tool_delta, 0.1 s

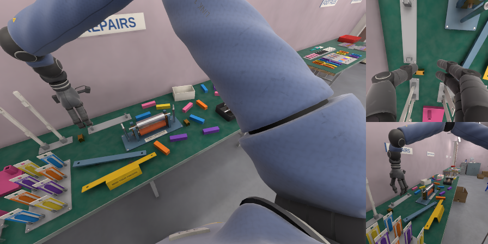R -476 464 481, -1 100 2, 52 3 -85, 44, tips 0 -34 177, 15 33 178, -15 33 178. Base. Camera 1370, 0 71 71, 100 0 0

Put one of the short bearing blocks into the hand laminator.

R448479528502499500501t500500500i500500500m500500500 B500500500
